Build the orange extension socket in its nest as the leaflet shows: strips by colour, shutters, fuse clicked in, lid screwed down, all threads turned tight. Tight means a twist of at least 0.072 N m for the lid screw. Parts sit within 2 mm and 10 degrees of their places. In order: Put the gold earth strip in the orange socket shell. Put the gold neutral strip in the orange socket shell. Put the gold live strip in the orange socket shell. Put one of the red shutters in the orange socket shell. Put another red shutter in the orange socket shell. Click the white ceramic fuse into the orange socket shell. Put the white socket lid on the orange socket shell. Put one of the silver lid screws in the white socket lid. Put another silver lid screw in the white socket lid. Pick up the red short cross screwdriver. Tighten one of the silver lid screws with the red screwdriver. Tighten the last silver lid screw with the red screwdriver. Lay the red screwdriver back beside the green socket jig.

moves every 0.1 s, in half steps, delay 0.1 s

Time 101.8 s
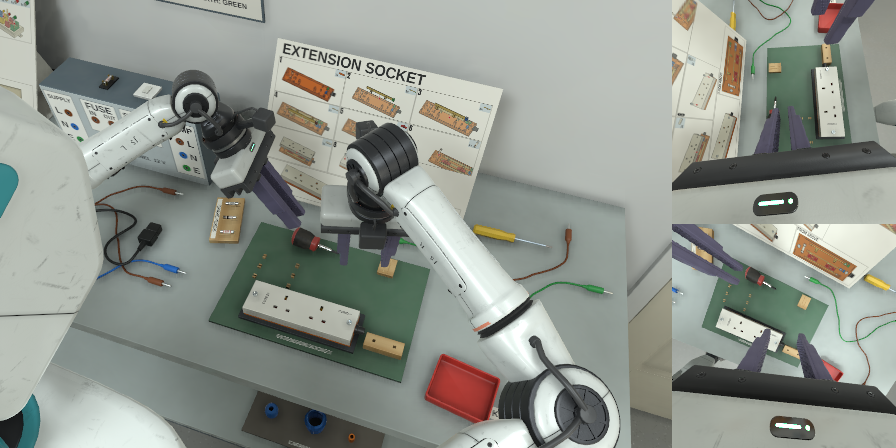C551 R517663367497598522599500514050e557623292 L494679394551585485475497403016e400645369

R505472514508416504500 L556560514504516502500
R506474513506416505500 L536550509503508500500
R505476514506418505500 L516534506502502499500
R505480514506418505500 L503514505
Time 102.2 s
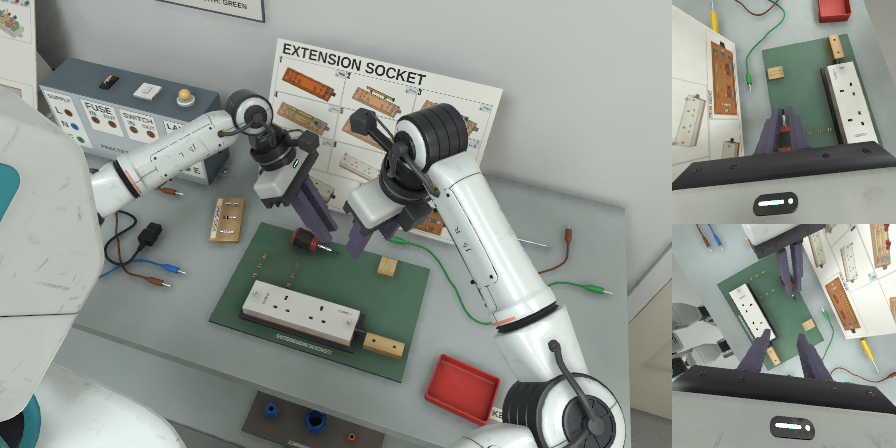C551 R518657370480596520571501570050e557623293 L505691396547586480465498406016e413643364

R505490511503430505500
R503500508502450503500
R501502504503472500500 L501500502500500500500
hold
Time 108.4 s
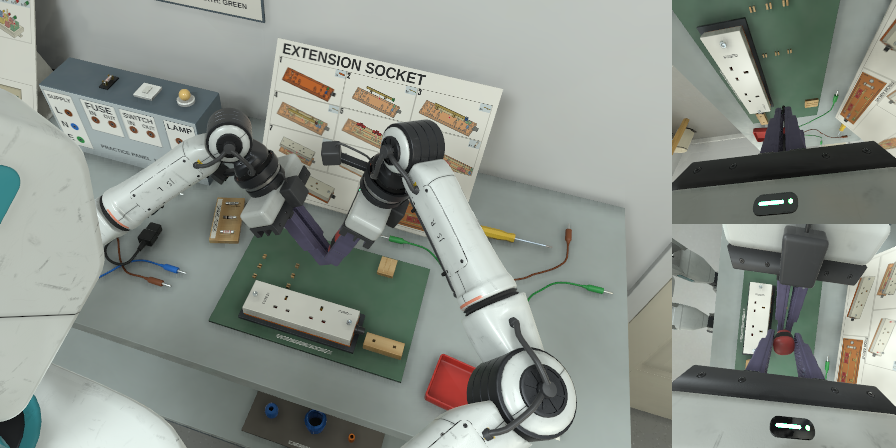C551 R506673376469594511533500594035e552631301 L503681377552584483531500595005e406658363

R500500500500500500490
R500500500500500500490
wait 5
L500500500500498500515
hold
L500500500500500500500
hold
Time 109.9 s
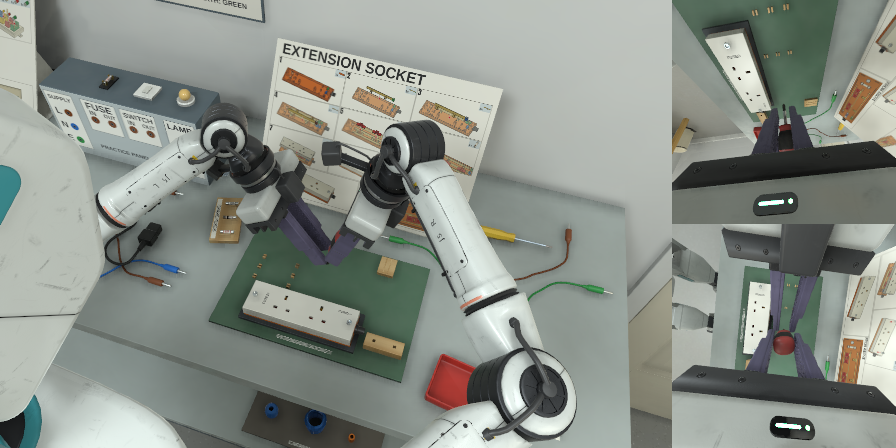C551 R506673376469594511533500594035e552631301 L500676378553583484531499595020e403657365

R501498492498494497500 L459500507531546485500
R507498478497486490500 L449508507545562480500
R512498462496476481500 L441508507554572476500e427530501
R515500445494464475500 L438508510557574477500e424528497
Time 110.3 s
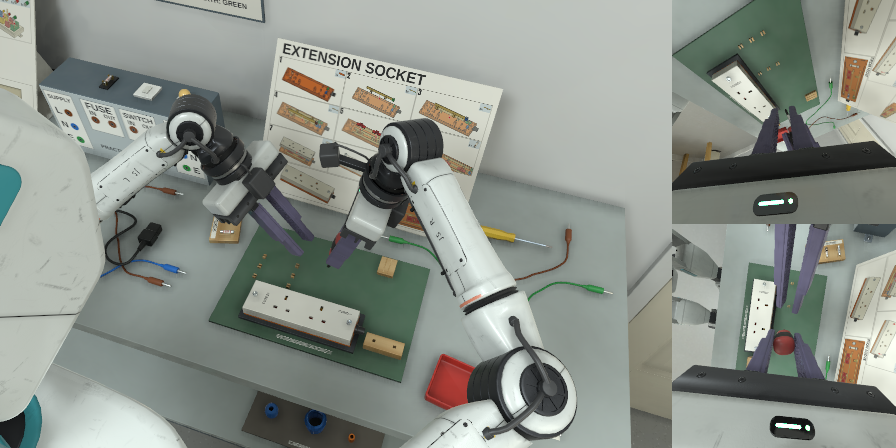C551 R507673373473596508526499597035e552629300 L490676380557581486562469572020e390662366

R518506438495458472500 L438508510558572478500
R520516434497458468500 L440510509561572479500
R517524444499466474500e513488481 L440508509562572480500
R512534465500478483500e512486482 L437506508563570482500
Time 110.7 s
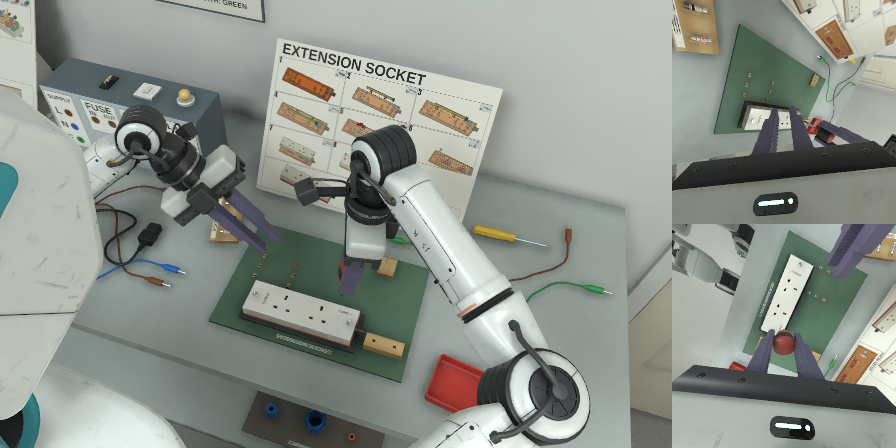C551 R511675359494600501496499600035e555626297 L476678382564576489577437509020e372666365

R506530484499488491500e506496491 L438508510565568481500
R501514494e502506499 L440508509566566482500
Re502502499 L440506509569566483500
L440508509569566483500
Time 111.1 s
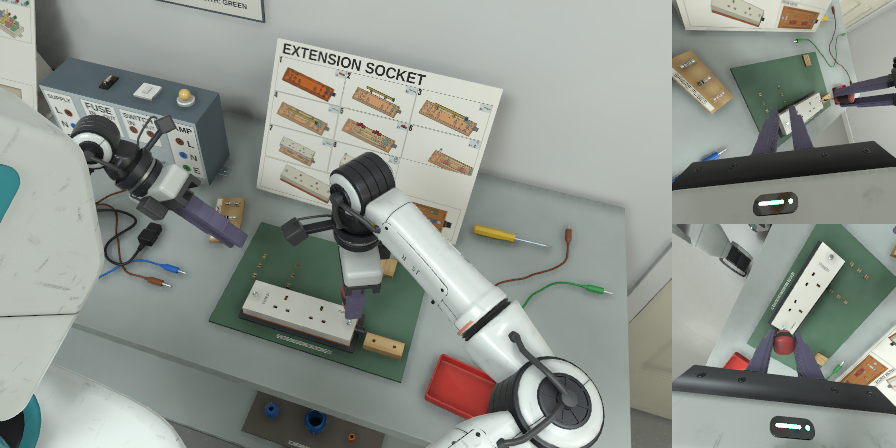C551 R512680356500600500488500599035e555626296 L462679384569572493555440442020e354668360

L438510510570564485500
R500500500 L438508510573562485500e433506464
L446506507565554488500e444504466
L459504505550542491500e459500473
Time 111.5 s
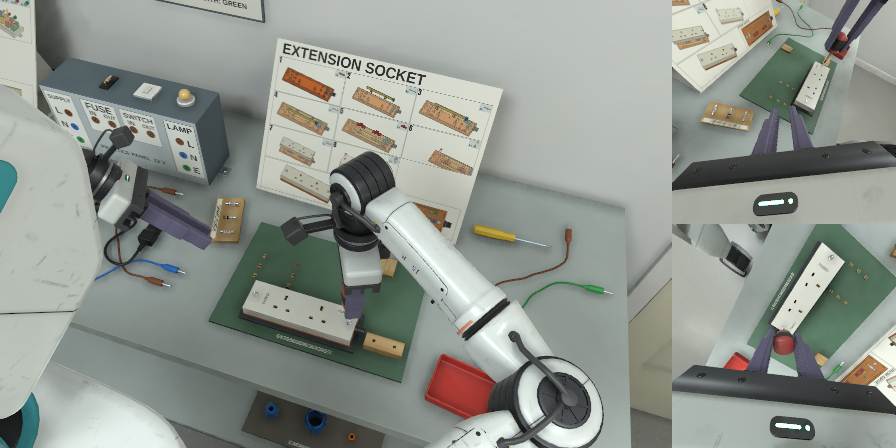C551 R512680356500600500488500599035e555627296 L449681386575566496512480403020e339669352

L475502506533526494500
L490504503513512498500
hold
hold
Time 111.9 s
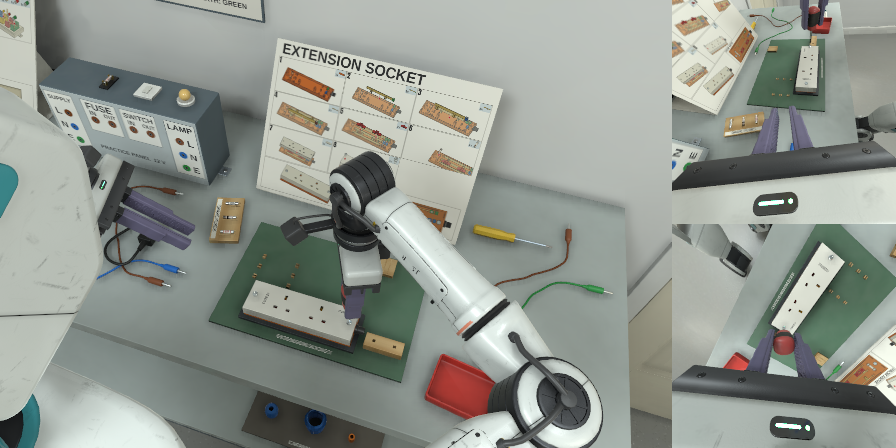C551 R512680356500600500488500599035e555626296 L444681387577564496495500400020e336668350

hold
R500508500500506500500
R500516500500512500500
R500518500500510500500
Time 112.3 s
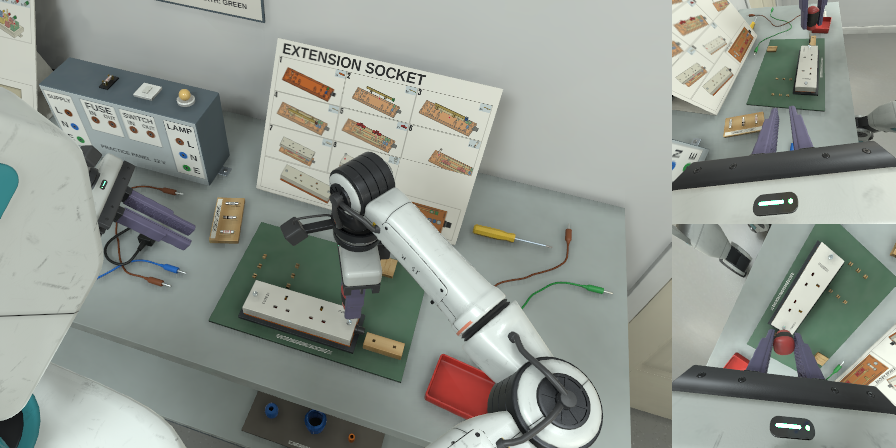C551 R512681356500600500491500600035e555627296 L444681386577564496495500400020e336668350

R500516500502512499500
R500510500502548499500
R500508500500588500500 L500500500
R500508500500608503500
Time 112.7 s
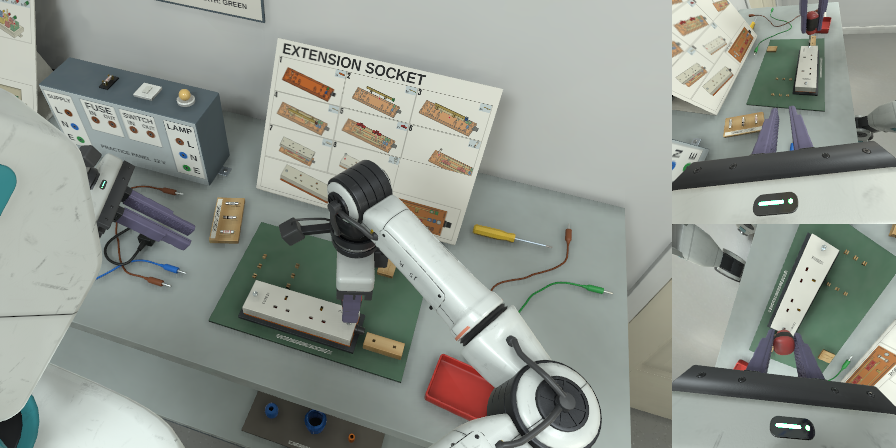C551 R512683356501600501519499598035e555628296 L444681386577564496495500400020e336668350

R500508500500614500500e502498499
R500508500500614500500e502496499
R500508500500612500500
R500508500498612501500
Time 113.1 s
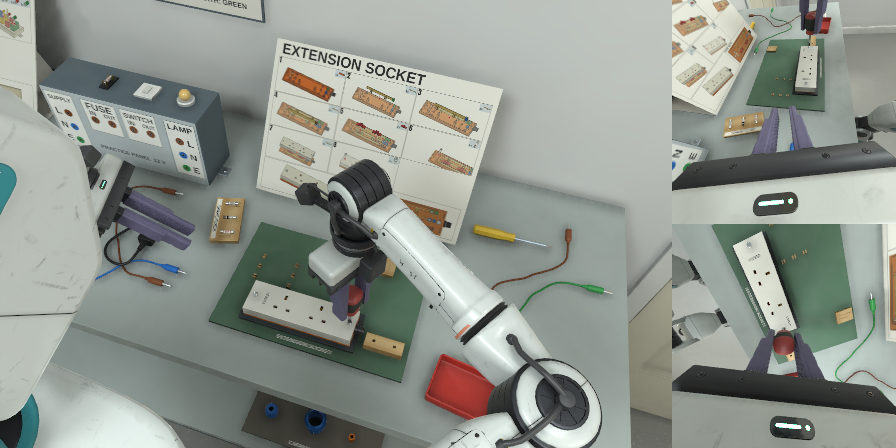C551 R512683356501600500586499551035e555627296 L444681386577564496495500400020e336668350

R500508500498614501500
R499508498500614500500
R499508498500612500500
R499508498501612502500
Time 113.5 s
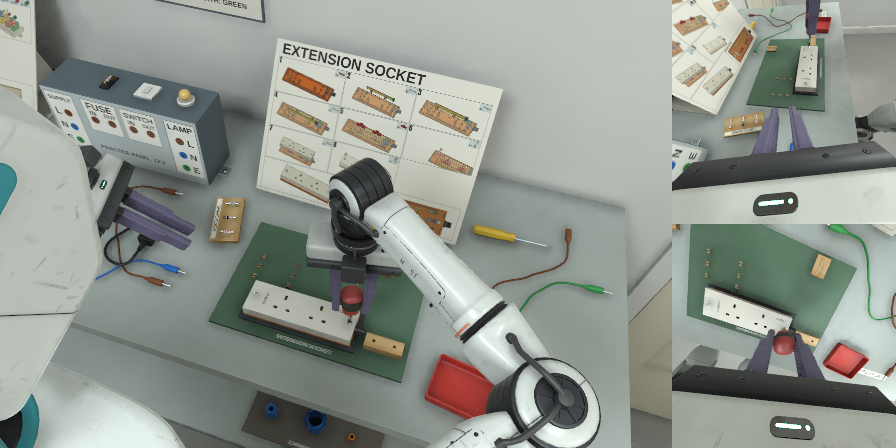C551 R512683356501600500595499468035e555628296 L444681386577564496495500400020e336668350

R499508498501614502500e503498498
R499508498498614501500e502498499
R500508500498612501500
R499508498498612501500
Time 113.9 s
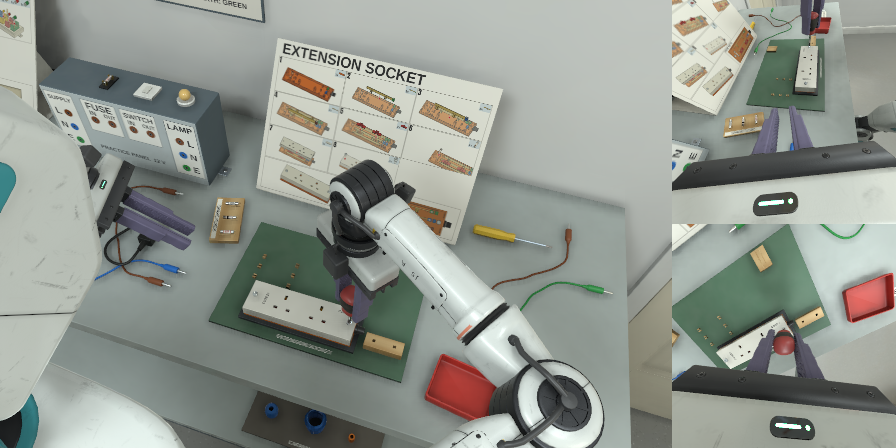C551 R513683356500600500538500408035e556627295 L444681386577564496495500400020e336668350

R499508498500614500500
R497508500500614500500
R498508501500604500500
R498508501500566503500e503498498
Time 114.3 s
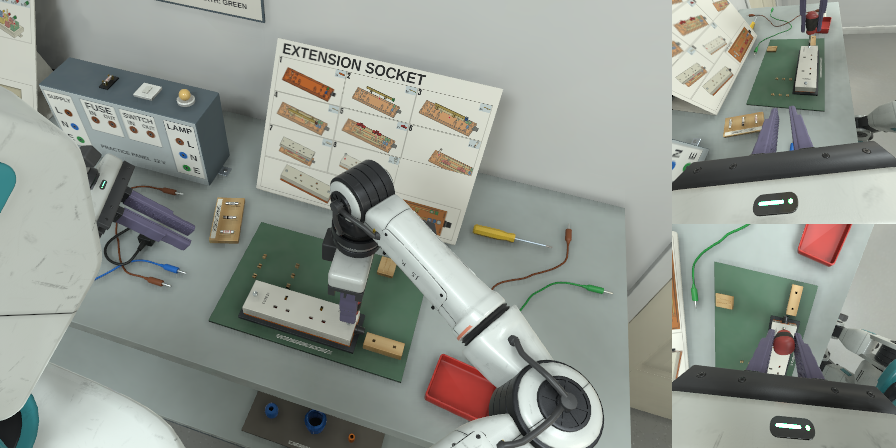C551 R513683356500600500456500410035e556627295 L444681386577564496495500400020e336668350

hold
hold
R498508501500500500500
hold
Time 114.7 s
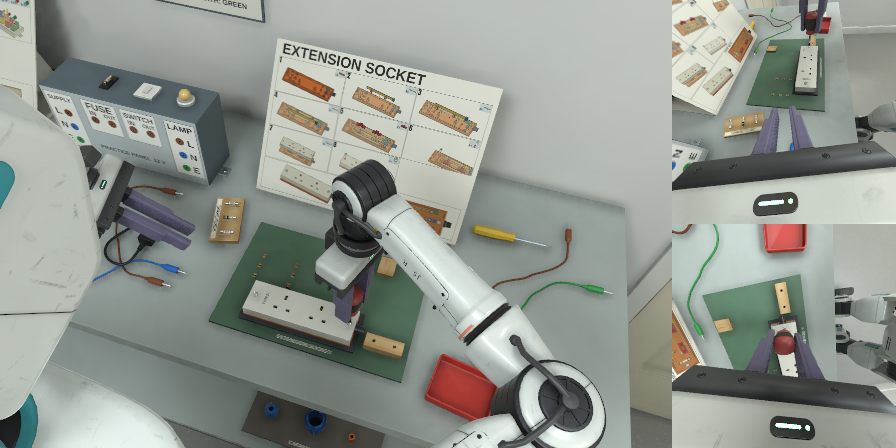C551 R513683356500600500440500420035e556627295 L444681386577564496495500400020e336668349

R500506500
R500496500501492502500
R498486501500484500500
R498482501500476500500
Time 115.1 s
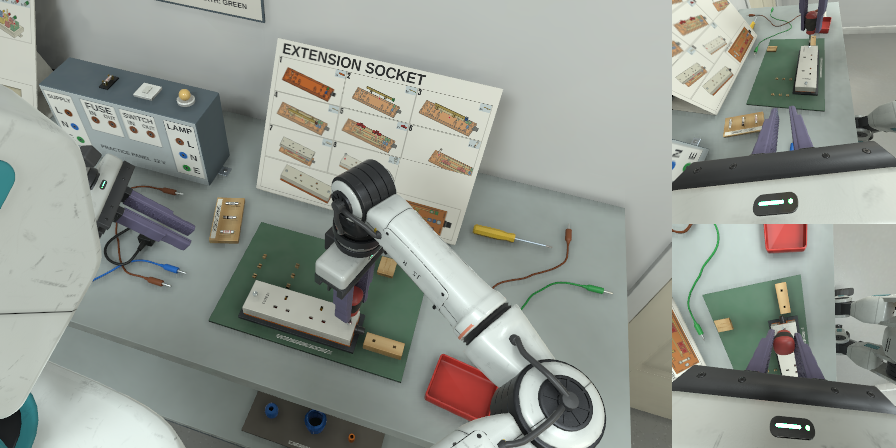C551 R513683356499600500443500418035e556626295 L444681386577564496495500400020e336668349

R499486498500464500500
R502494499500432500500
R501498502500404500500
R500500503500392500500 L500500500
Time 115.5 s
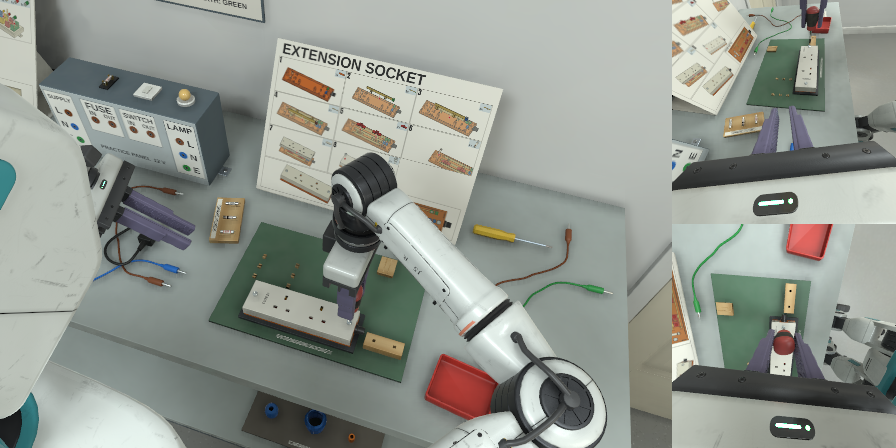C551 R513680355500600500480499402035e555626295 L444681386577564496495500400020e336668349

R500500500500388500500
R500500500500388500500
R500500500500388500500
R500500500500388500500
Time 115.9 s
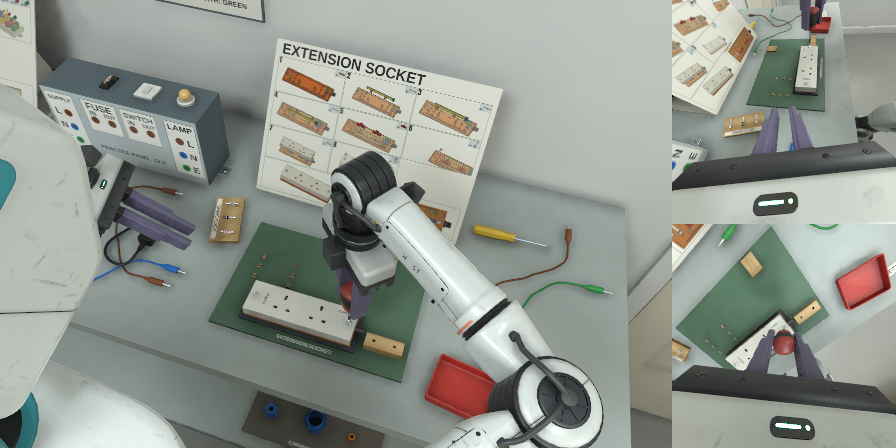C551 R512680356500600499561499420035e555627296 L444681386577564496495500400020e336668349

R500500500500388500500
R498500501501388502500
R498498501501388502500
R500498500500388500500e502494499 Le498500501
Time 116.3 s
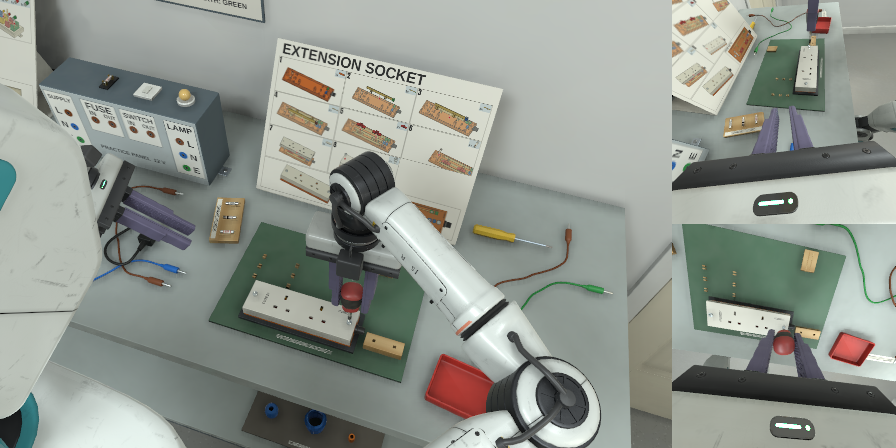C551 R512680356500600500600500494035e555627296 L444681386577564496495500400020e336668349

R500500500500388500500
R500500500500388500500
R500500500500388500500
R500500500500388500500
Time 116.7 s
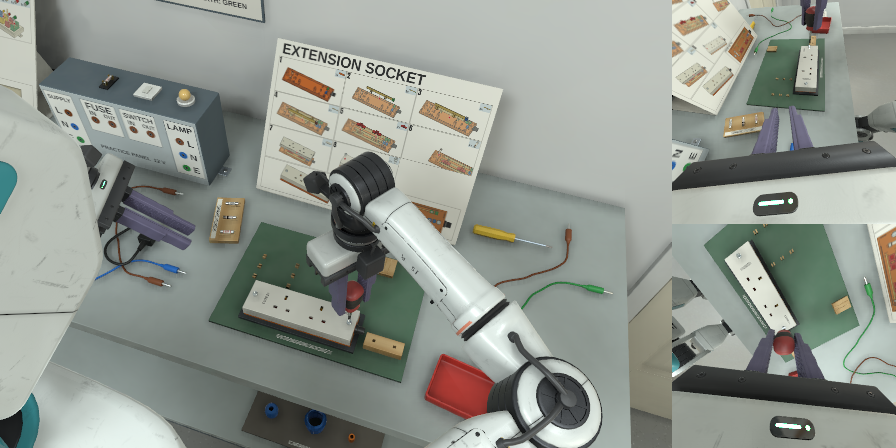C551 R512680356500600500570500571035e555627296 L444681386577564496495500400020e336668350

R499500498500388500500
R499500498500388500500
R500500500500388500500
R500500500500388500500
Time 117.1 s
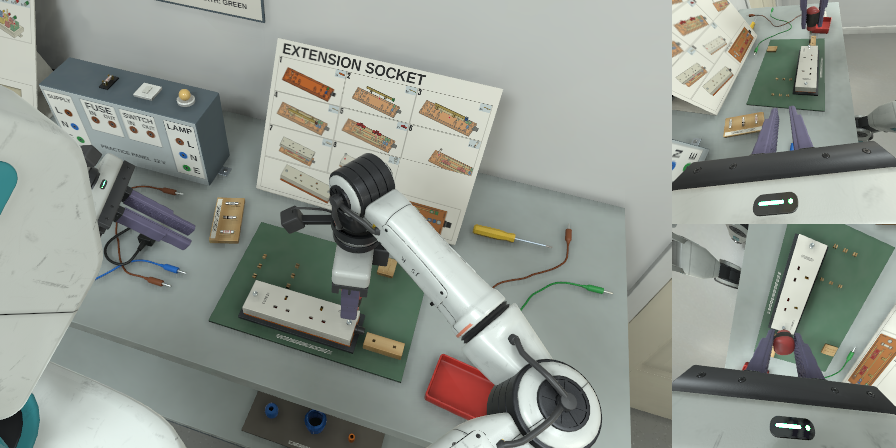C551 R512680356500600501492499600035e555628296 L444681386577564496495500400020e336668350

R502502499500388500500
R502506499500388500500
R500508500500398500500e502498499
R498514501499442498500
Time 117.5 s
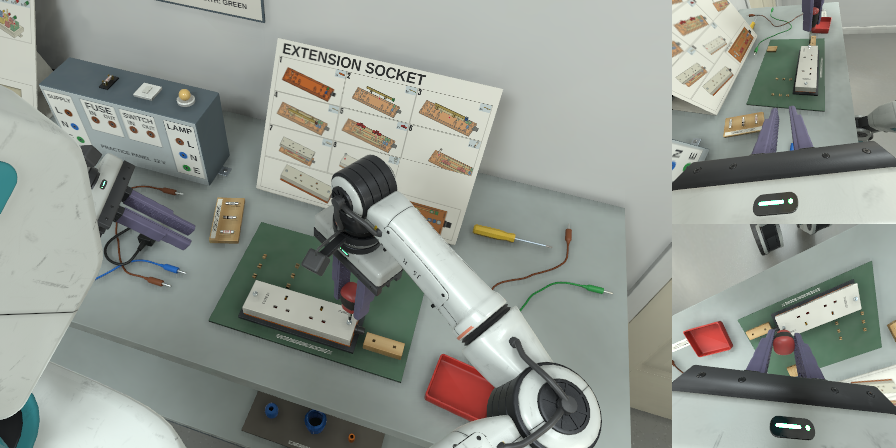C551 R512681355499600500420499560035e556628295 L444681386577564496495500400020e336668350

R500518500499496498500
R500514500500554500500
R500510500501596502500
R500508500500612500500
